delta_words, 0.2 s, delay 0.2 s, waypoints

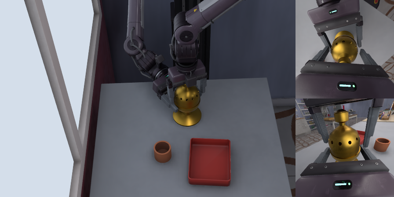R 50 1249 1118, 61 17 -78, -79 0 -62, 97. L 51 1212 1116, 1 100 0, 94 0 33, 102. Camera 2175, -5 74 67, 100 7 0

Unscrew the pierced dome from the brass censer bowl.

R left 1 away 1 tipnear 1 close 18 L up 1 tipaway 0 close 30
